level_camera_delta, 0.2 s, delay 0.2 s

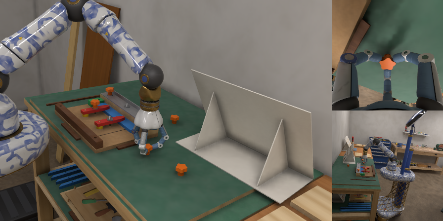R -20 561 971, 0 100 -1, 73 -1 -68, 28, tips 0 -23 132, 19 10 132, -19 11 132. Base. Camera 593, 3 39 92, 100 -8 0

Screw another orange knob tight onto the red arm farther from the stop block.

R489435512500487499485t500503499i495498497m506497497 B500500500
